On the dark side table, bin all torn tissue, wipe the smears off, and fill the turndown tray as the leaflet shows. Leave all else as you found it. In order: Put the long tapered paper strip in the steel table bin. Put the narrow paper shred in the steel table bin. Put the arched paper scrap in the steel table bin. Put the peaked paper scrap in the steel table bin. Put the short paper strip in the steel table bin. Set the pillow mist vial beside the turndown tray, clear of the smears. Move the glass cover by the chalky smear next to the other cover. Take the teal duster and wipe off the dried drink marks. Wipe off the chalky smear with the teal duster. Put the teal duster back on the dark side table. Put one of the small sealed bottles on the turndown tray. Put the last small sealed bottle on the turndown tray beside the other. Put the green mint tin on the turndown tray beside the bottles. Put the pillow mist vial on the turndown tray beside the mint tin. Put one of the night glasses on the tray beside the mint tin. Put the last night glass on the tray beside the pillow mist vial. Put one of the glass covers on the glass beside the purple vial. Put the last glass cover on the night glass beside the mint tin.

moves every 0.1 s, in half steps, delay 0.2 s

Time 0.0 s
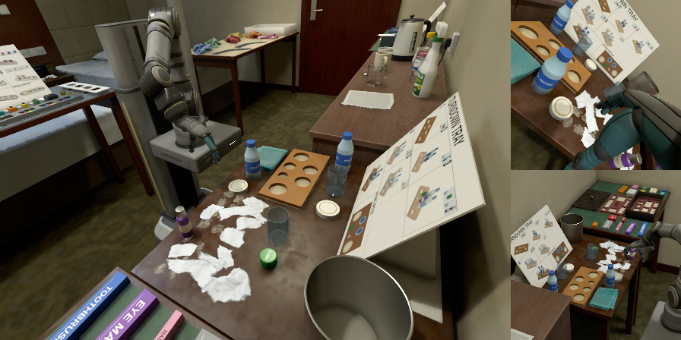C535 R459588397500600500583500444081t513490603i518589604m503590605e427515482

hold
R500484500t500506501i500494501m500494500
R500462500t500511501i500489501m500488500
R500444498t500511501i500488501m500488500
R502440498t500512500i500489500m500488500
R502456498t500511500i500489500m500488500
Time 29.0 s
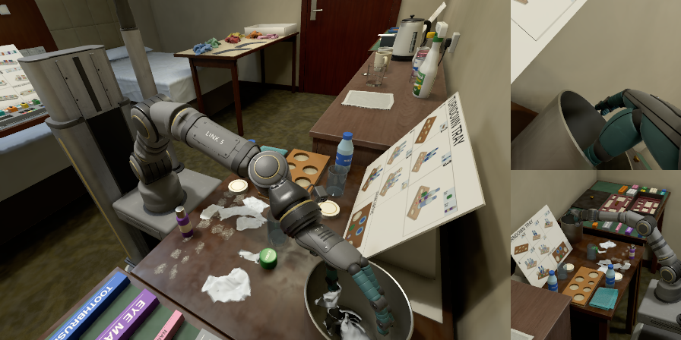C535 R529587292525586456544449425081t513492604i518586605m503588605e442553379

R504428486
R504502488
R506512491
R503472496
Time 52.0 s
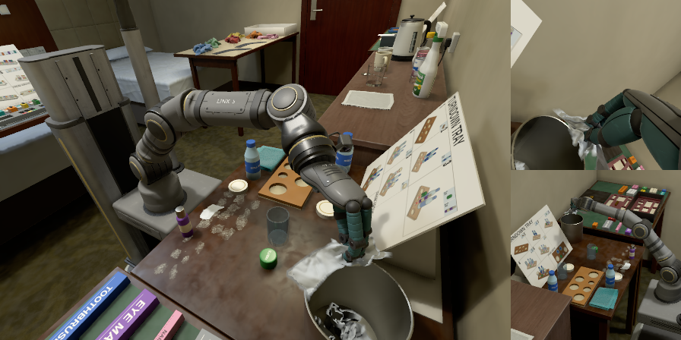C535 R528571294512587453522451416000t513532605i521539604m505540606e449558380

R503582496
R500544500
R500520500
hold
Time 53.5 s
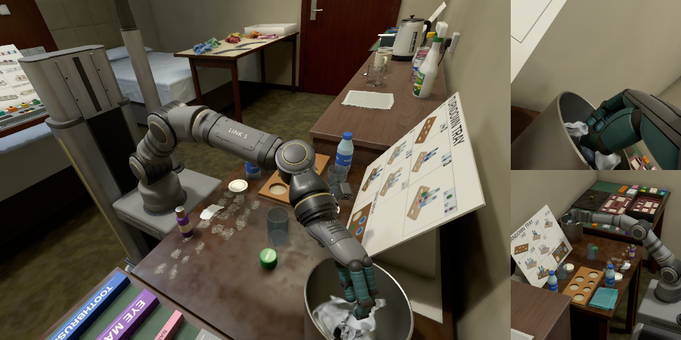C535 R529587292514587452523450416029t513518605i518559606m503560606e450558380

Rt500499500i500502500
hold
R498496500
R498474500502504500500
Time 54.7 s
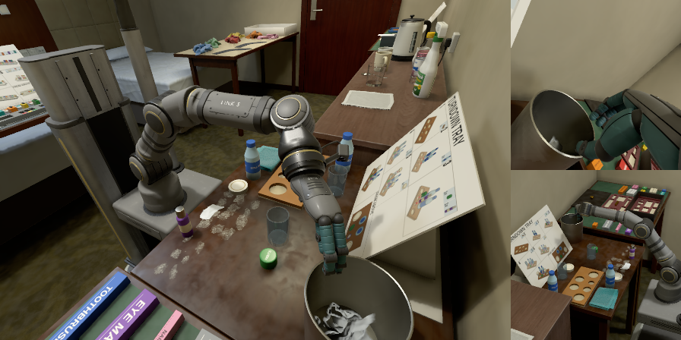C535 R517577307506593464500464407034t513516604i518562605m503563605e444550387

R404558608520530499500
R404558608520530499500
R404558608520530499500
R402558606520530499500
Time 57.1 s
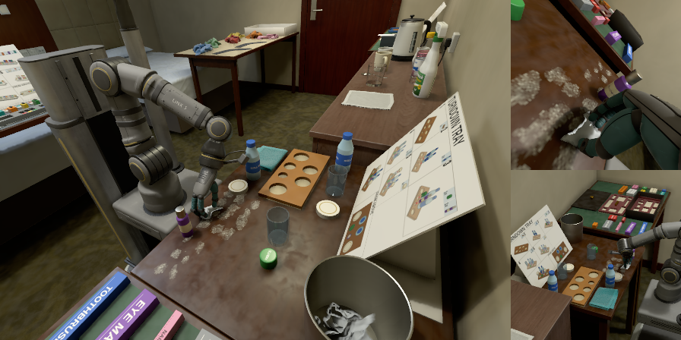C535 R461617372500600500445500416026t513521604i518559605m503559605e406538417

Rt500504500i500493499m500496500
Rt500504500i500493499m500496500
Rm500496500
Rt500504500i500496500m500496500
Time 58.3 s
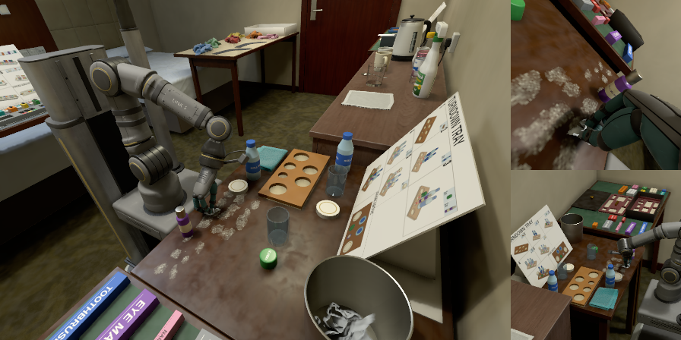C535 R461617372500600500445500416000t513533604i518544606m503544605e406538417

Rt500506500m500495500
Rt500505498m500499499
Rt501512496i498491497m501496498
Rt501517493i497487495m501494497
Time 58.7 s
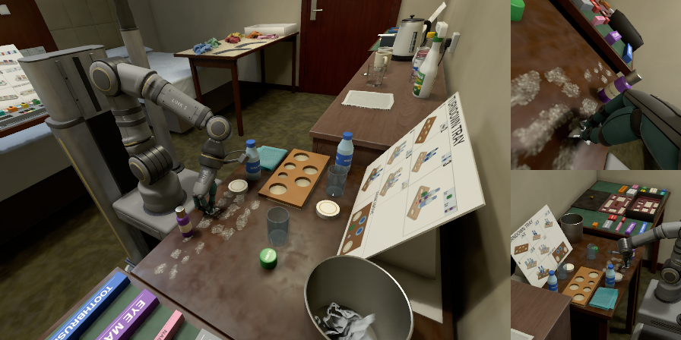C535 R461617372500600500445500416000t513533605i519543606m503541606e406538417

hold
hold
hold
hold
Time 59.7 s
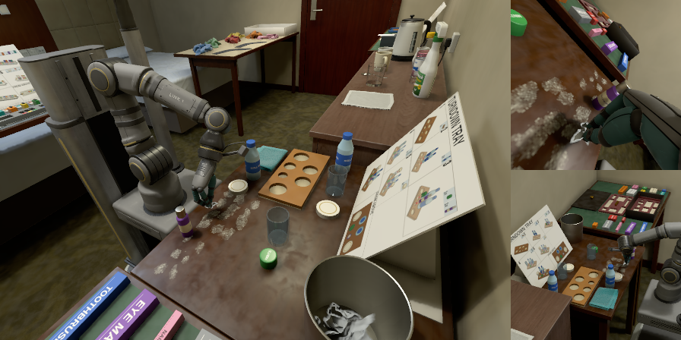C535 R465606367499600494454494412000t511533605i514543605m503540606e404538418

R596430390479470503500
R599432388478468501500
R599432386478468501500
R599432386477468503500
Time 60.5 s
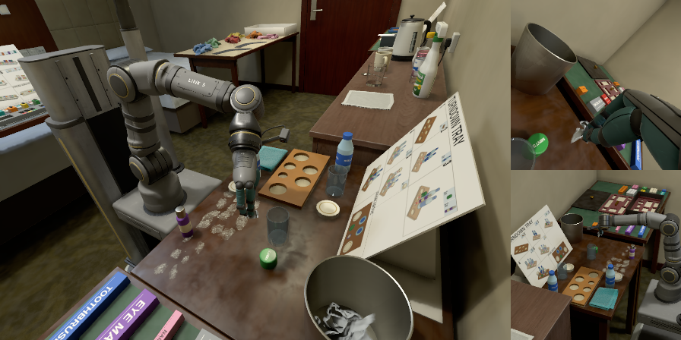C535 R499580328501595470490470405000t511532605i514542605m503540606e428540401

R599434386478466501500
R597442386476466500500
R589472395476466500500
R579510409478470501500
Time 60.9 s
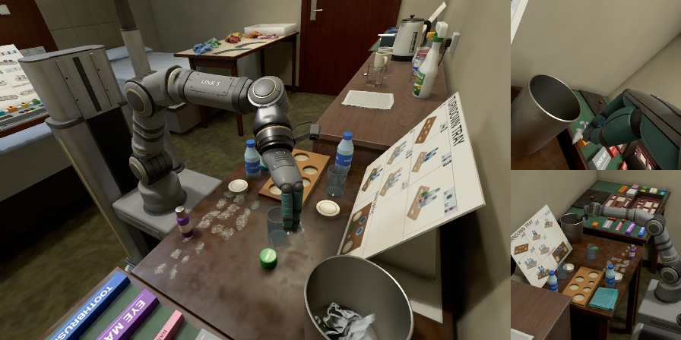C535 R517568307507591459510459410000t511532605i514542605m503540606e441548389

R557564432486480500500
R537604457492490499500
R518608478
R507586493e501504496
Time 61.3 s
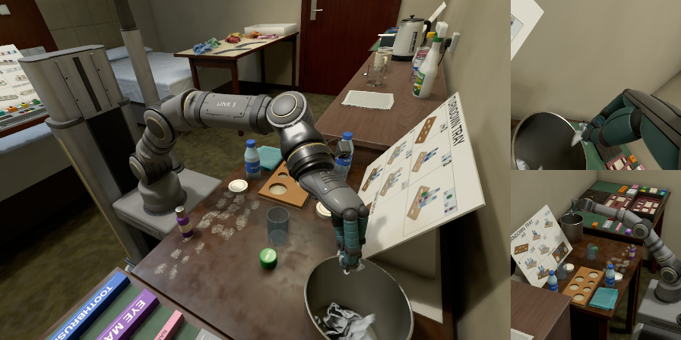C535 R528576293512587452522451416000t511532605i514542605m503540606e449557381

R500548498
hold
R500504500
hold
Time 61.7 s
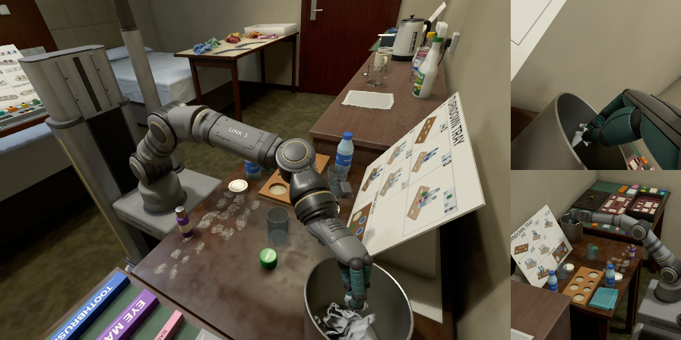C535 R529587292513586451522450417000t511532605i514542605m503540606e449558380

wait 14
Rt502515495i502490496m500498498
Rt502500498i503503500m500511500
Rt501483500i503521501m500521501
Rt501476499i502523500m500524500
Rm500516500
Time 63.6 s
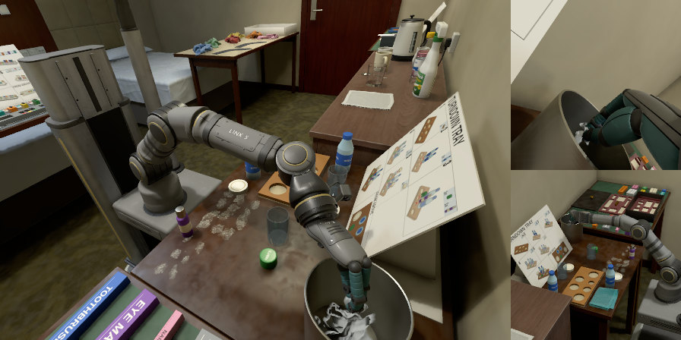C535 R529587292513586451522450417000t512532605i516544606m503545605e449558380

Ri500512499m500512499
hold
hold
hold
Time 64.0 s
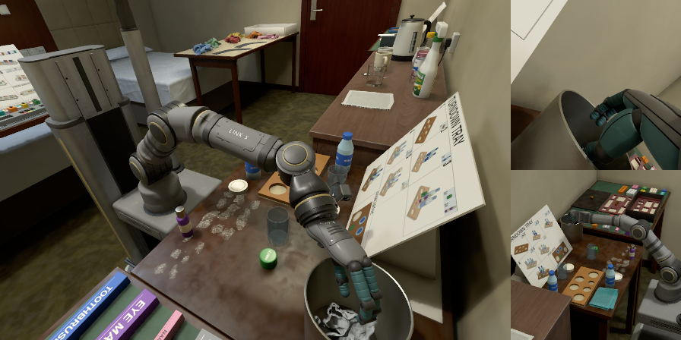C535 R529587292513586451522450417046t513509604i518568605m503568605e449558380

hold
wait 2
R498472500504492503500t500498500i500503500m500502500
R493446503507484507500
R473428514511474510500
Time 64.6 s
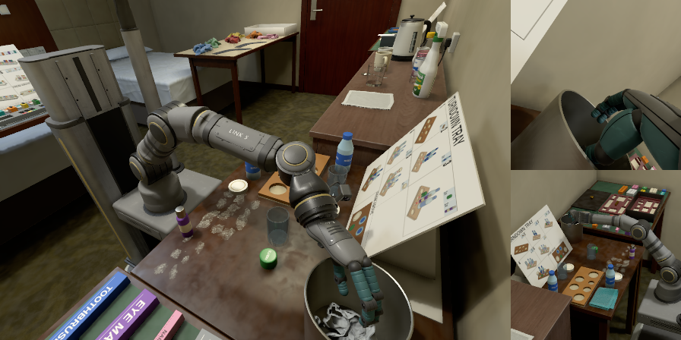C535 R529587292513587452524450416049t513508604i517570605m503570605e449558380

R450434533512466512500
R420458556514460514500
R399486575516458517500
R385510585516460517500
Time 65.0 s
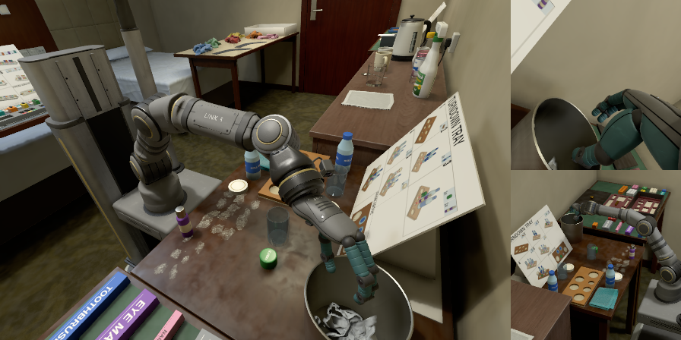C535 R522575298515591461543458420053t513507604i517572605m503572605e437549382

R381520589516460515500
R379526588516462517500
R381528587516462517500
R383528585518462517500
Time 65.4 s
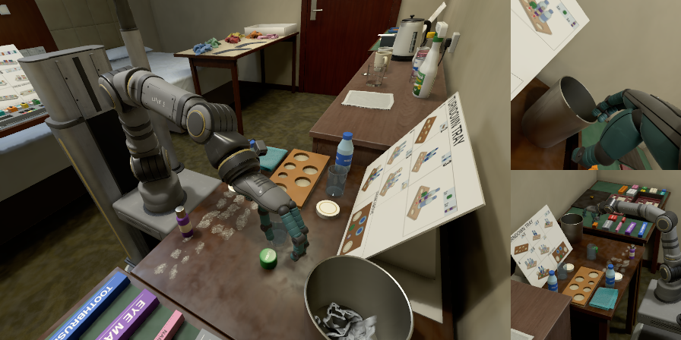C535 R500578314515595473565470431053t513507604i517572605m503572605e419539399

R383526587518460515500
R381524589518460515500
R380524590518460515500
R380524590518460517500
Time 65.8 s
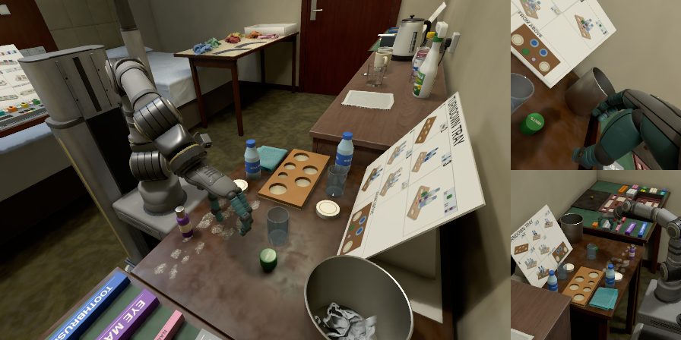C535 R479583331510598484583483446053t513507604i517572605m503572605e415538418

R383526589518460517500
R394524579516464515500
R411524565514470512500
R441528543511480510500
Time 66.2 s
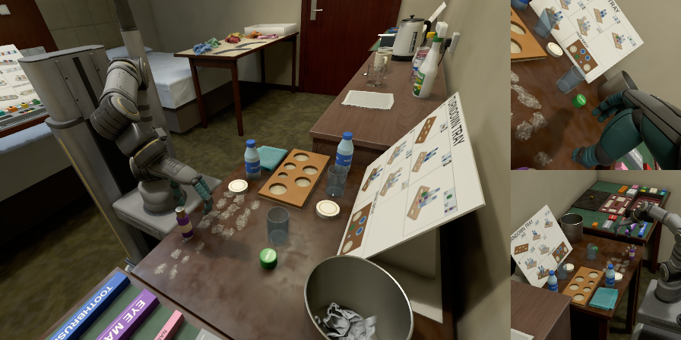C535 R458588347504600494594494467053t513507604i517572605m503572605e410540430

R466534525e502502511
R486526510505496505500
R495514503
R500504500
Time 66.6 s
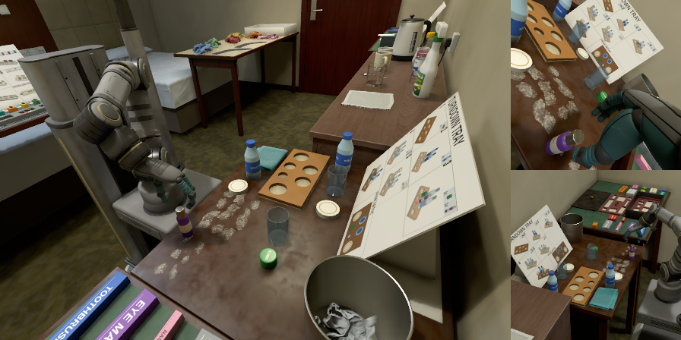C535 R450593354500600499597500476053t513507604i517572605m503572605e409541434

hold
hold
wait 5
R503514496t500506500i500495500m500495500
R503528496500500498500
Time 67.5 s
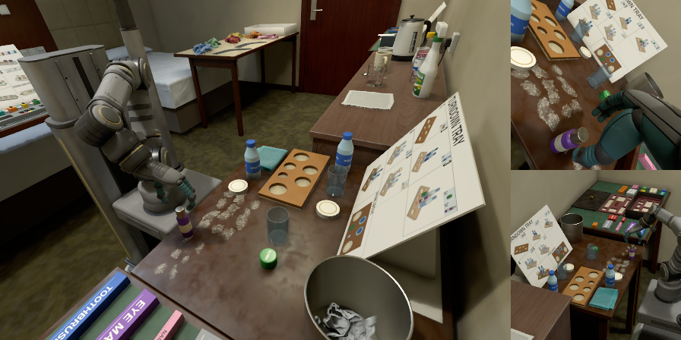C535 R450593354499600500597500476053t513507604i517572605m503572605e410541433

R503536496t500506500i500495500m500495500
R500534498t500505500i500495500m500495500
R500522500t500504500i500495500m500495500
Rt500504500i500495500m500495500
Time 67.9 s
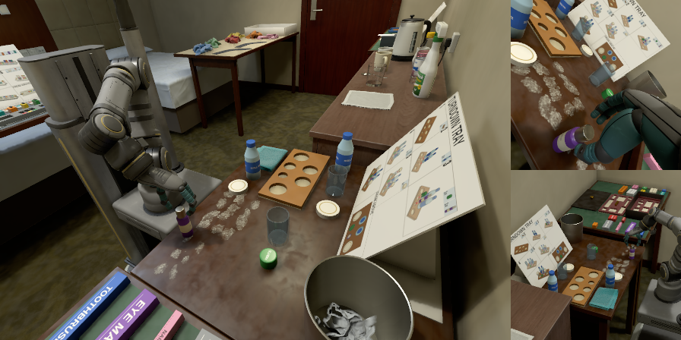C535 R450599353500600500597500476041t513513604i517566605m503566605e409541432

Rt500504500i500495500m500495500
Ri500495500m500495500
Rt500503500i500495500m500495500
R500500498t500503500i500495500m500495500
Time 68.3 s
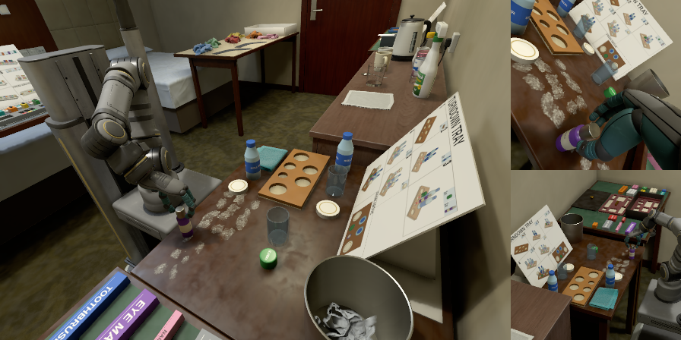C535 R450600353500600500597500476030t513517604i517560605m503560605e409541432

Rt500504500i500495500m500495500
Ri500495500m500495500
Rt499504500i500495500m500495500
Rt499504500i500494500m500495500
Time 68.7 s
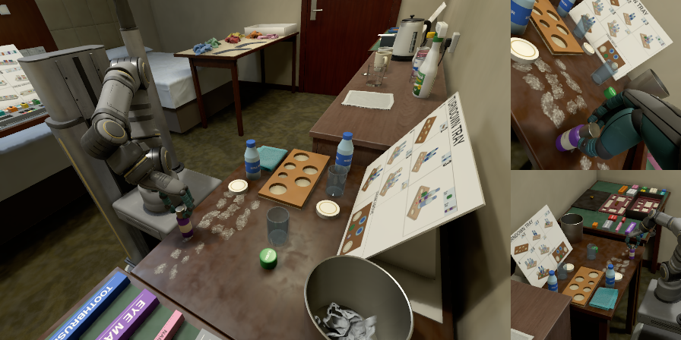C535 R450600353500600500597500476019t513521604i517553605m503553605e409541432

Rt500504500i500496500m500495500
Rt500501500i500498500m500499500
Rt501507498i500496498m500499499
Rt501512497i500492497m500497498
Rt501515496i500491497m500496498
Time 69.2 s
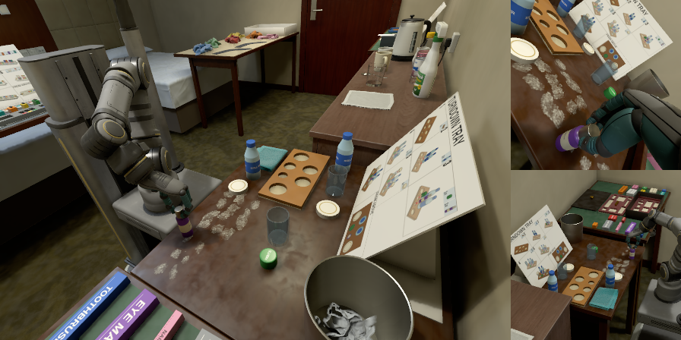C535 R450600353500600500597500476016t513522605i517551606m503550606e409541432

Rt501513496
Rt501514496i499490497m501495498
R502496498
R504480499i499489496
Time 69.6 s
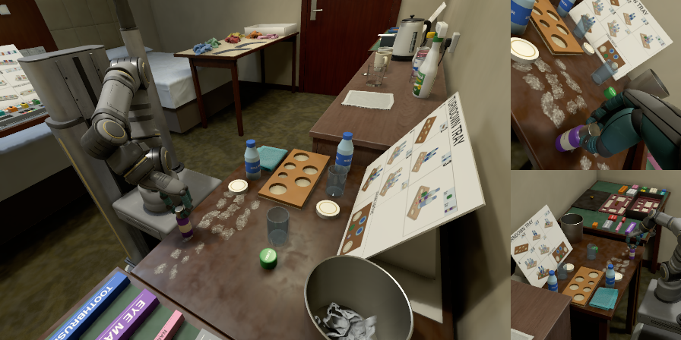C535 R450600353500600500597500476014t513524604i518551606m503550605e409541432

R510462500
R532464503
R561476510
R597492513
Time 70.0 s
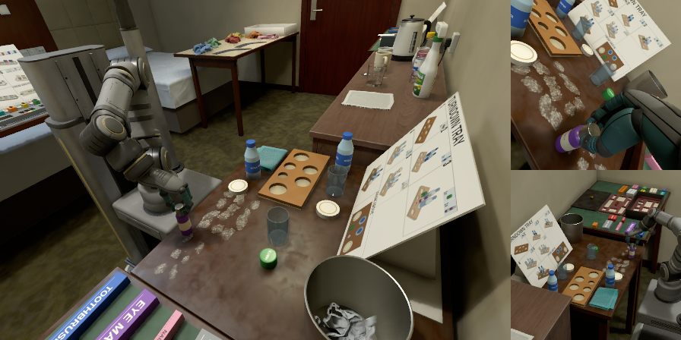C535 R451596353500600500597500476014t513524604i518550606m504550605e409541433

R623498517
R638502522
R646502523
R648504523500500498500
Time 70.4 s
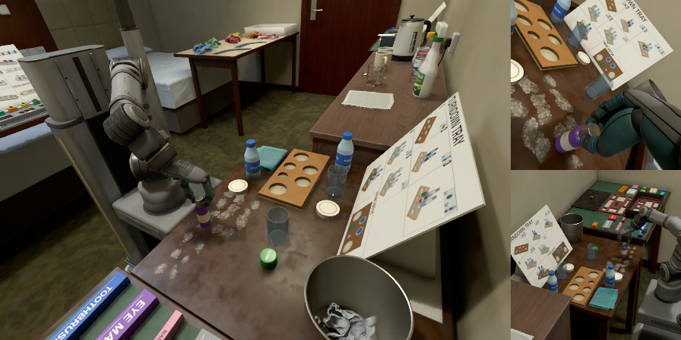C535 R472594356499600500597500476014t513524604i518550606m504550605e410539428

R648504523
R642504522
R634504521
R611506517
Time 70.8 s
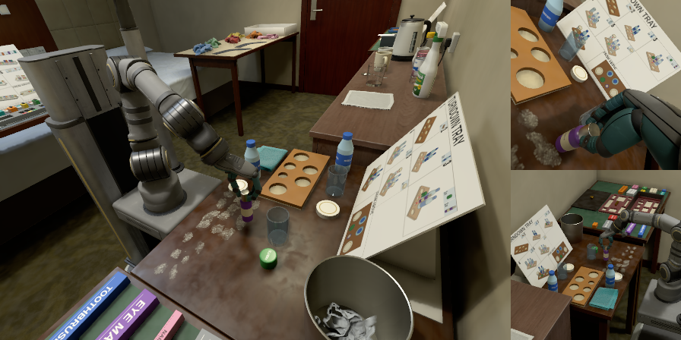C535 R495595360499600500597501476014t513524604i518550606m504550605e416537416

R581512513
R546522505t502514496
R520530501
R504524499
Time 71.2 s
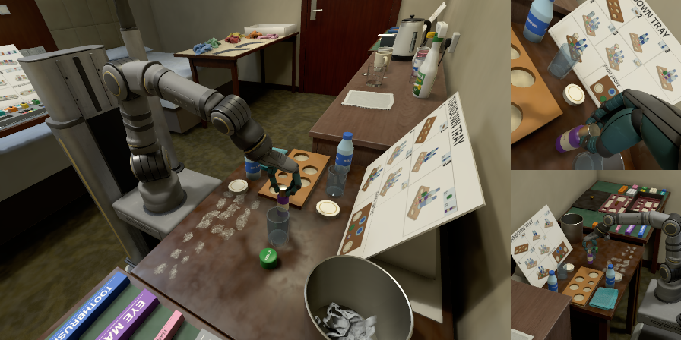C535 R515597363500600500597500476014t513524604i518550606m504550605e421538403

hold
hold
R500500498
hold
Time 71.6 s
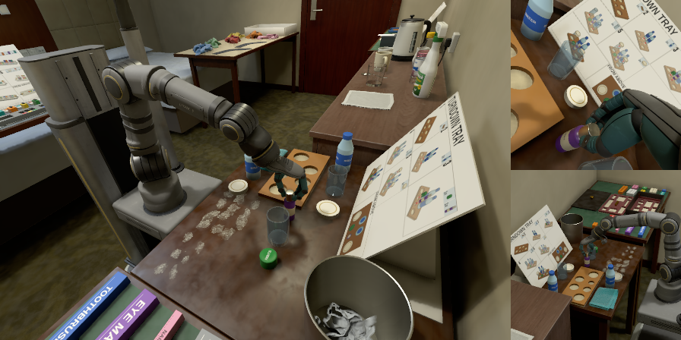C535 R515600363500600500597500476014t513524604i518550606m504550605e421538402

hold
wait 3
Re505502507
hold
hold
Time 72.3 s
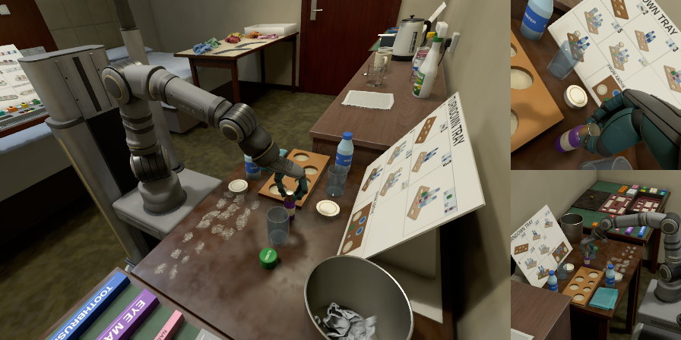C535 R515600363500600500597500476014t513524604i518550606m504550605e422538403

hold
Re505500507
Rt502511497i499492497m500496498
Rt501504499i500497499m500499499
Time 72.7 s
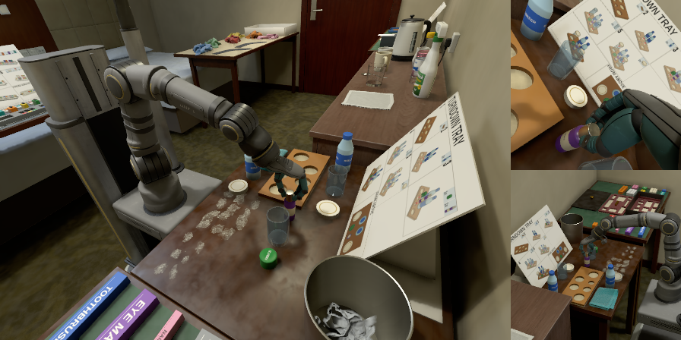C535 R515600363500600500597500476014t513524604i518550606m504550605e422538403

Rt500499500i500501500m500501500
Ri500501500
R500496500t500498500i500502500m500502500
R500478500500508500500t500498500i500502500m500503500
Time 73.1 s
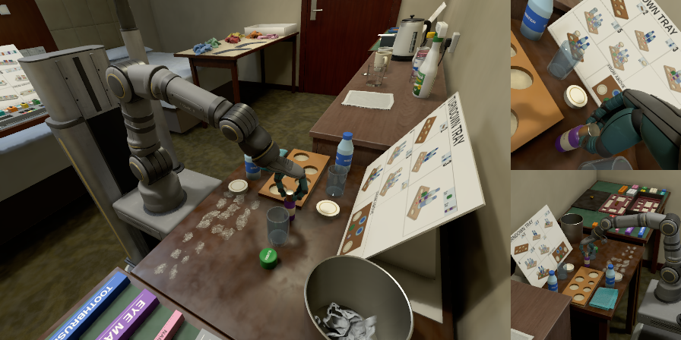C535 R515600363501600500597500476017t513522604i518552606m504551605e422538404

R498458502500518500500t500495500i500506500m500507500
R488450510500530500500t500490500i500512500m500512500
R477458521500538500500t500486500i500516499m500515500
R453486541500544500500t500483500i500518499m500517500
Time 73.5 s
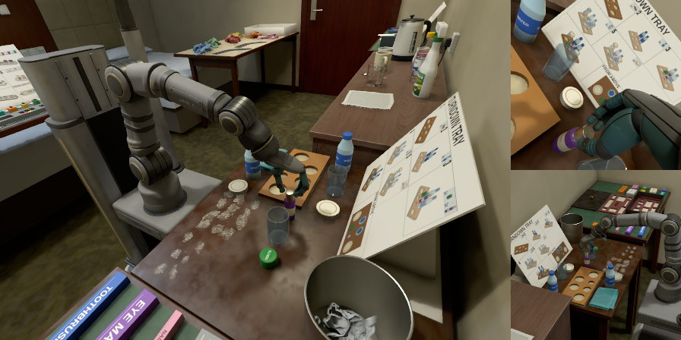C535 R514593364500600500593500464033t513515604i518561606m504560605e420538406

R432514560500548500500t500482500i500518500m500518500e428498545
R415538576502552500500t500483499i500517500m500519500
R408550583502554500500t500488499i499509500m500514500
R403554586502556502500t500495499i499506499
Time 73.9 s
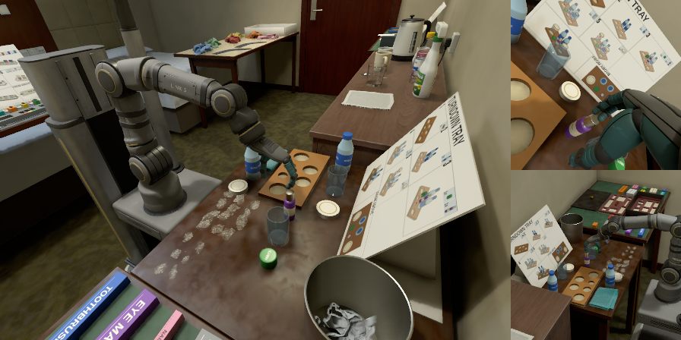C535 R502596376501600500578499437077t513494604i518584606m504583606e408537414

R401556586500556502500
R411550577500552502500
R425546563502544502500
R451542543502530502500
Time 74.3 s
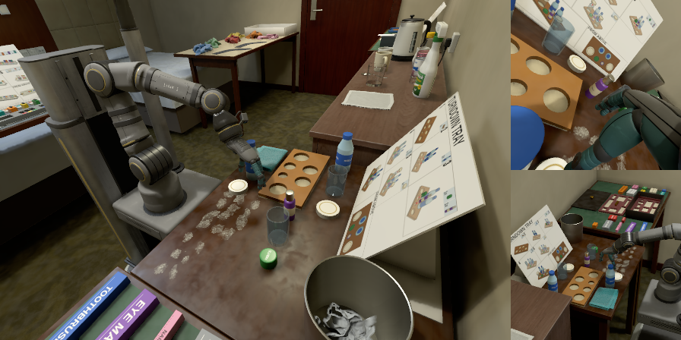C535 R487605389501600499556499417081t513491604i517588605m504587606e395542426

R472540524502516502500
R491530509
hold
R500504498
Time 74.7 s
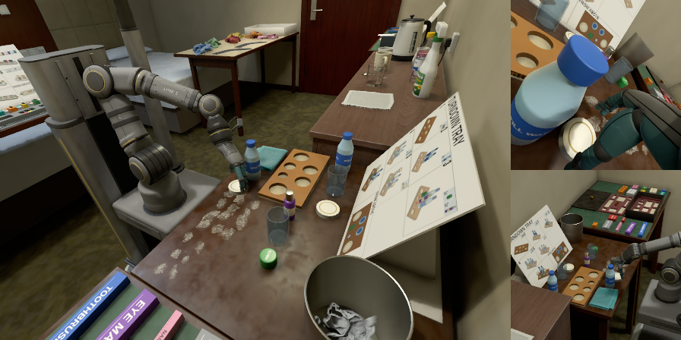C535 R480612395501600499544499410081t513491604i517588605m504587606e391544430

hold
hold
hold
R500518498502500502500e507494491
R498532498e512492490
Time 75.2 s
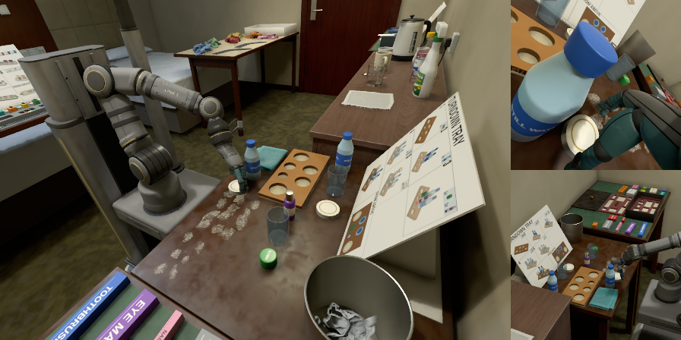C535 R480612395500600500544499410081t513491604i517588605m504587606e392544430

R498530498
hold
hold
R500500498
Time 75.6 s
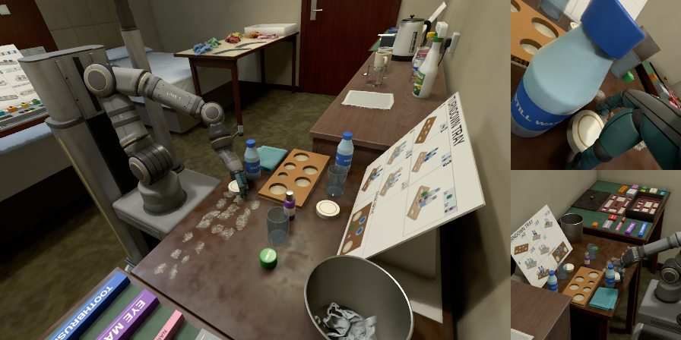C535 R480617395499600500544500410081t513491604i517588605m504587606e393543428

hold
Rt500506501i500497501m500498500
Rt500511501i500492501m500492500
Rt500514501i500489501m500489500
Rt500511500i500490500m500489500
Rt500510499i500492499m500488499
Rt500504500i500492500m500489500
